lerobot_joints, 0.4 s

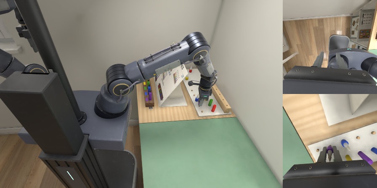R joints 72 50 15 75 -31 42 -128, 292 -653 44, 0 -1 -100, 100 -8 0, 21. L joints -17 -21 1 121 -18 87 20, 236 234 423, 0 0 -100, 0 -100 0, 40. Torso joints 588. Base. Camera -495 -352 806, 74 8 -67, 9 -100 -2
{"right_j1.pos": 72.0, "right_j2.pos": 49.8, "right_j3.pos": 15.0, "right_j4.pos": 74.7, "right_j5.pos": -31.4, "right_j6.pos": 41.8, "right_j7.pos": -128.4, "right_grip.pos": 19, "left_j1.pos": -16.7, "left_j2.pos": -21.3, "left_j3.pos": 1.3, "left_j4.pos": 121.0, "left_j5.pos": -18.4, "left_j6.pos": 86.9, "left_j7.pos": 19.9, "left_grip.pos": 37, "t1.pos": 588.2, "forward.pos": 0.0, "left.pos": 0.0, "turn_left.pos": 0.0}

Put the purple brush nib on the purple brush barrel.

{"right_j1.pos": 72.9, "right_j2.pos": 34.5, "right_j3.pos": 8.9, "right_j4.pos": 101.0, "right_j5.pos": -46.1, "right_j6.pos": 19.7, "right_j7.pos": -132.5, "right_grip.pos": 10, "left_j1.pos": -16.7, "left_j2.pos": -21.3, "left_j3.pos": 1.3, "left_j4.pos": 121.0, "left_j5.pos": -18.4, "left_j6.pos": 86.9, "left_j7.pos": 19.9, "left_grip.pos": 37, "t1.pos": 588.2, "forward.pos": 0.1, "left.pos": 0.0, "turn_left.pos": 0.0}
